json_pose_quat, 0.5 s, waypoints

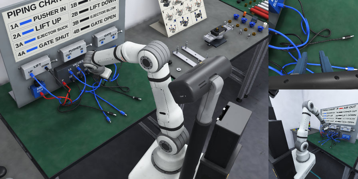R 530 -140 139, 4 -50 -87, -100 -6 -1, 28. Base. Camera -219 809 1222, 37 -62 -69, -83 -55 4
{"arm": {"position": [0.530, -0.140, 0.139], "rotation": [0.174, 0.704, -0.662, 0.191], "gripper": 0.028}, "base": [0.000, 0.000, 0.000]}

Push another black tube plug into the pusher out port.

{"arm": {"position": [0.484, -0.102, 0.109], "rotation": [0.232, 0.433, -0.863, 0.118], "gripper": 0.029}}
